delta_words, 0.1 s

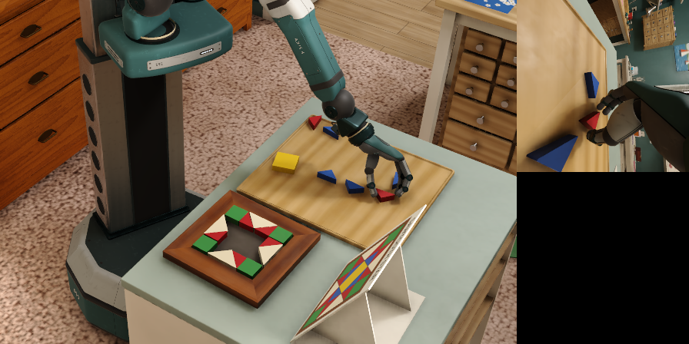R 350 1319 1494, 6 83 -56, 100 -2 7, 42, tips 15 18 125, 24 75 126, 7 75 125. Base. Camera 1352, 2 65 76, 100 -4 0

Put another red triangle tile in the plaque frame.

R left 1 down 6 away 1 tipaway 0 close 7t500504499i500497499m500497500 B500500500
